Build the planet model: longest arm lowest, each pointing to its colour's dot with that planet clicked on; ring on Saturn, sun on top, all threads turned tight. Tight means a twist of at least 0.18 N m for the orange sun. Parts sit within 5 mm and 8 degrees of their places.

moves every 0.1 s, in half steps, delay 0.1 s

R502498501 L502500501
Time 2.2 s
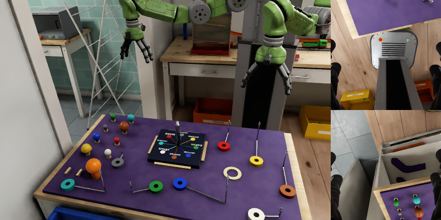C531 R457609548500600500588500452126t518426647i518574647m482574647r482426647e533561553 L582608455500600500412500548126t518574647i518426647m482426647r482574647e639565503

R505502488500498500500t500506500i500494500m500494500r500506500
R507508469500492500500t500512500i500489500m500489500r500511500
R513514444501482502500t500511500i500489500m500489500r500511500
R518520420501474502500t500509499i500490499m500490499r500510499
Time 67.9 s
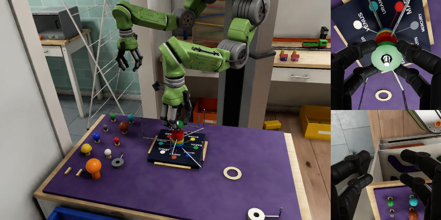C531 R450617539500600500594500466039t519472647i518527647m482528647r482472647e516572575 L502629431501600500561499579023t519520646i518481646m482482646r482520646e557587481

L501522502
L501514502t499495499i500507498m500506498r500493498
L502506501t500498500i500502500m500502500r500498500
L502502501t500501500i500499500m500499500r500501500
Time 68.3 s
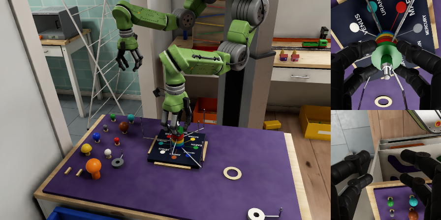C531 R450617539500600500594500466039t519472647i518527647m482528647r482472647e516572575 L502635431501600500561499579023t519520646i518481646m482482646r482520646e557589482

Lt500501500i500499500m500499500r500501500
Lt500502500i500498500m500498500r500502500
Lt500503500i500498500m500498500r500502500
Lt500505500i500494500m500494500r500505500
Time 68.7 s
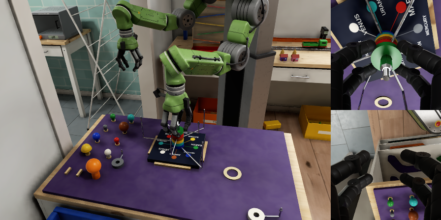C531 R450617539500600500594500466039t519472647i518527647m482528647r482472647e516572574 L502635431501600500561500579027t519522646i518479646m482480646r482522646e557589482

Lm500494500r500505500
Lm500495500
Lt499501500
hold
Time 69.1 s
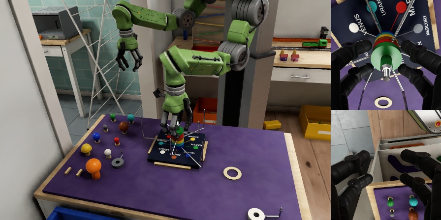C531 R450617539500600500594500466039t519472647i518527647m482528647r482472647e516572575 L502635431501600500561500579038t519527646i518473646m482474646r482527646e558589482

hold
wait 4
L502476501
L504448499
L509426487501496502500
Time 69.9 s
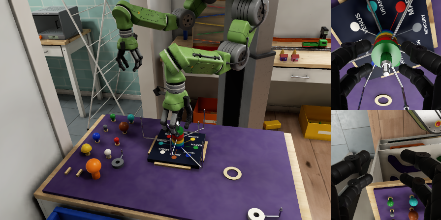C531 R450617539500600500594500466039t519472647i518527647m482528647r482472647e516572575 L502631431500600500561500579038t518527646i518473646m482473646r482527646e557588482

L521418471501490502500
L541434442500486500500
L558460416499482498500
L566488401499480498500
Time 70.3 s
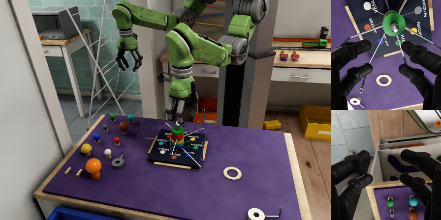C531 R450617539500600500594500466039t519472647i518527647m482528647r482472647e516572575 L508617422499600500555500584038t518527646i518473646m482473646r482527646e555582478

L569506396500478500500
L569514396500476500500
L569516396499474498500
L570518398498474499500
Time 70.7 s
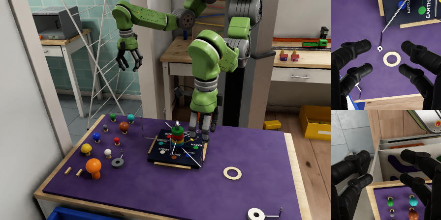C531 R450617539500600500594500466039t519472647i518527647m482528647r482472647e516572575 L523618399499600501540499592038t518527646i518473646m482473646r482527646e554580467

L570518398498474499500
L570518398498476499500
L570520398498476499500
L567532403496478499500
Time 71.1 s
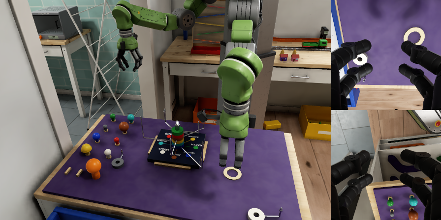C531 R450617539500600500594500466039t519472647i518527647m482528647r482472647e516572575 L538622377500600501522499598038t518527646i518473646m482473646r482527646e555579451

L559548411496482501500
L545562432496484501500
L529568456496488499500
L513558480
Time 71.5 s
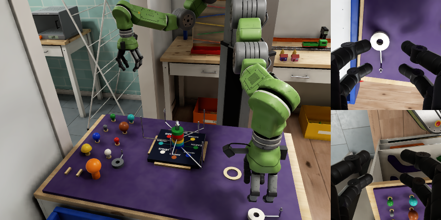C531 R450617539500600500594500466039t519472647i518527647m482528647r482472647e516572575 L550634359500600501509499600038t518527646i518473646m482473646r482527646e559574436

L505542494496498501500
L500522500
hold
hold
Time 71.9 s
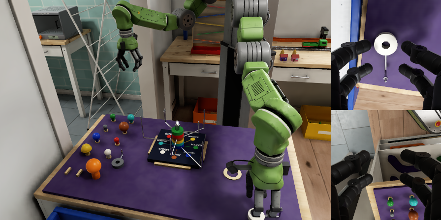C531 R450617539500600500594500466039t519472647i518527647m482528647r482472647e516572575 L551642357500600500507500600038t518527646i518473646m482473646r482527646e560573434

hold
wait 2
L499498504
hold
hold
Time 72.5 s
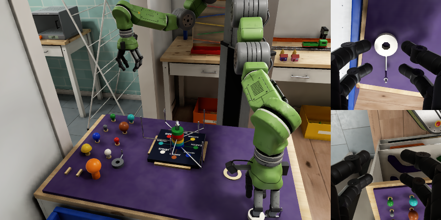C531 R450617539500600500594500466039t519472647i518527647m482528647r482472647e516572575 L551642357500600500507500600038t518527646i518473646m482473646r482527646e559574434

hold
L502522501
L503546503
L503550503
L501538502t500498500i500502500m500502500r500498500
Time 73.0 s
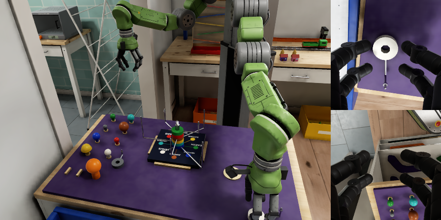C531 R450617539500600500594500466039t519472647i518527647m482528647r482472647e516572575 L551647358500600500507500600038t518527646i518473646m482473646r482527646e559573434

L501524502t500492500i500508500m500508500r500492500
L501510502t500496500i500502500m500502500r500498500
Lt500496499i500507499m500506499r500493499
Lt500498500i500502500m500501500r500498500
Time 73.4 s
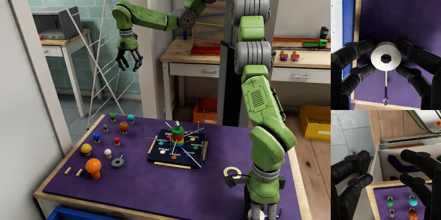C531 R450617539500600500594500466039t519472647i518527647m482528647r482472647e516572575 L551653357500600500507500600028t518522646i518477646m482478646r482523646e559573432

L501498502t500496500i500504500m500504500r500496500
Lt501500500i500501500m500501500r500499500
Lt500497499i500507498m500506498r500494498
Lt500495498i500510497m500509497r500490497
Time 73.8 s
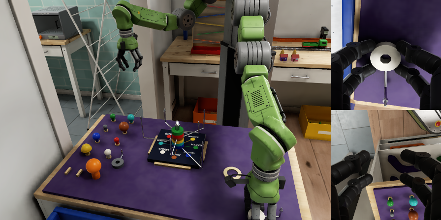C531 R450617539500600500594500466039t519472647i518527647m482528647r482472647e516572575 L551653357500600500507500600026t518520647i518479647m482479646r482521647e559573432

L501496504r500491497
L501484504
L501466504500502500500
L498436507500520500500
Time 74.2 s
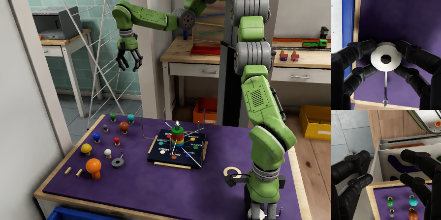C531 R450617539500600500594500466039t519472647i518527647m482528647r482472647e516572575 L551652357500600500507500600023t519520646i518481646m482480646r482520646e559573433

L492408515500540500500
L479398535500558500500
L467402556502572499500
L455422572502580499500
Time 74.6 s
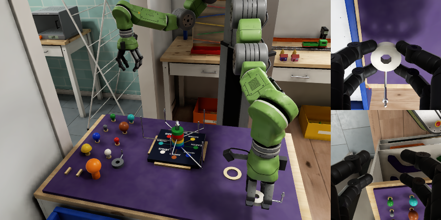C531 R450617539500600500594500466039t519472647i518527647m482528647r482472647e516572575 L549635361500600499533501594023t519520646i518481646m482480646r482520646e559576438

L447444583502586499500
L444462586502588499500
L444472586502588499500
L446478585502586499500
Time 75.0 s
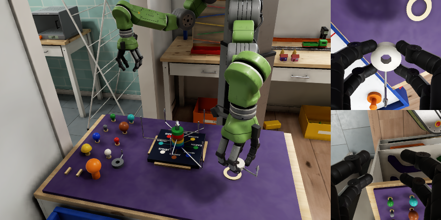C531 R450617539500600500594500466039t519472647i518527647m482528647r482472647e516572575 L538622377500600499582501557023t519520646i518481646m482480646r482520646e556579451

L446478585502586499500
L445478587502588499500
L445478587502588499500
L443478590502588499500
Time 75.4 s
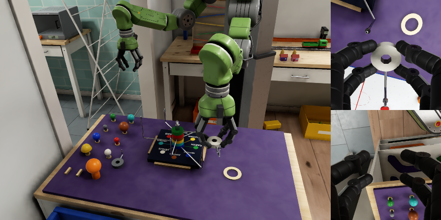C531 R450617539500600500594500466039t519472647i518527647m482528647r482472647e516572575 L526617395500600499600500496023t519520646i518481646m482480646r482520646e555579464

L440478593502586499500
L437478598502582499500
L438484600502578499500
L444502592502564501500
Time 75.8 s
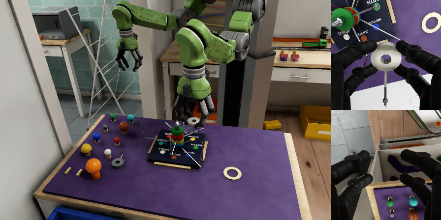C531 R450617539500600500594500466039t519472647i518527647m482528647r482472647e516572574 L513613415500600499578499438023t519520646i518481646m482480646r482520646e555576475

L451518575502548501500
L471530548502528499500
L486532523502512499500
L496520507
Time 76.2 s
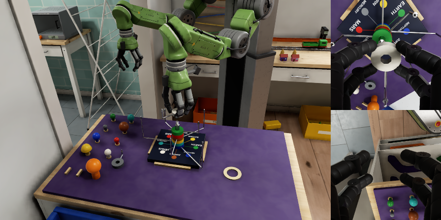C531 R450617539500600500594500466039t519472647i518527647m482528647r482472647e516572574 L503616431501600500550499414023t519520646i518481646m482480646r482520646e556577481

L501506502501500502500
hold
hold
hold
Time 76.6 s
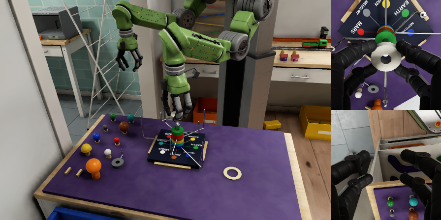C531 R450617539500600500594500466039t519472647i518527647m482528647r482472647e516572575 L502618432500600500549500413023t519520646i518481646m482480646r482520646e557578481

hold
hold
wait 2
L502516501500498500500
L502534501
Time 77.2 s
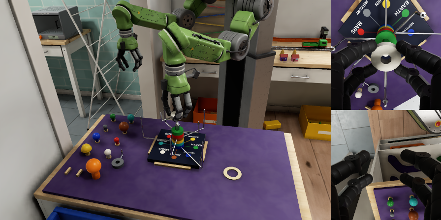C531 R450617539500600500594500466039t519472647i518527647m482528647r482472647e516572575 L502618432500600500549500413023t519520646i518481646m482480646r482520646e557578481

L502536499500498500500
L500532500
L501534502
L502534501
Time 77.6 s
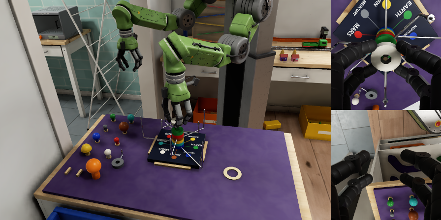C531 R450617539500600500594500466039t519472647i518527647m482528647r482472647e516572575 L502626431500600500551500414023t519520646i518481646m482480646r482520646e557582481

L502524501
L502514501t500496499i501506498m501505499r501493498
L501506502t500499500i500502500m500502500r500498500
L502504501t500501500i500499500m500499500r500501500
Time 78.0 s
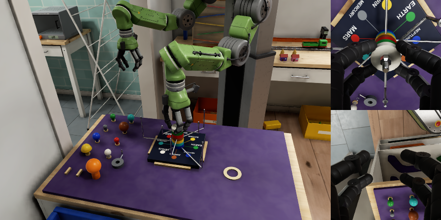C531 R450617539500600500594500466039t519472647i518527647m482528647r482472647e516572575 L502632431500600500551500414023t519520646i518481646m482480646r482520646e558584482

Lt500501500i500499500m500499500r500501500
Lt500502500i500498500m500498500r500502500
Lt500503500i500498500m500498500r500502500
Lt500505500i500494500m500495500r500505500
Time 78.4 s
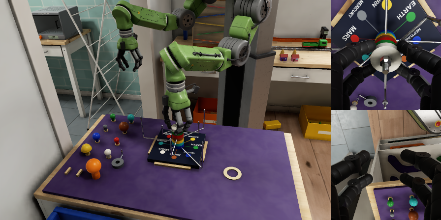C531 R450617539500600500594500466039t519472647i518527647m482528647r482472647e516572574 L502632432500600500551500414027t519522646i518479646m482479646r482522646e558585482

hold
Lt500503500m500496500r500504500
hold
hold
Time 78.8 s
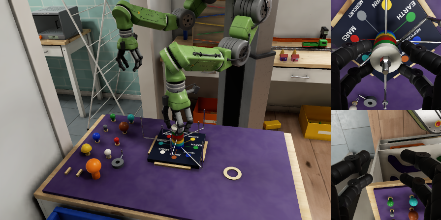C531 R450617539500600500594500466039t519472647i518527647m482528647r482472647e516572575 L502632432500600500551500414038t519527646i518473646m482474646r482527646e558585482

hold
L501474502
L501450502
L501442502
L502446501
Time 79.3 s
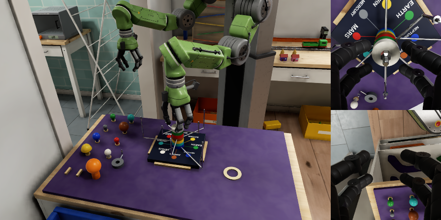C531 R450617539500600500594500466039t519472647i518527647m482528647r482472647e516572574 L502627432500600500551500414038t519527646i518473646m482473646r482527646e557583482

L502456501
L500470500
L500486500500500500500
hold
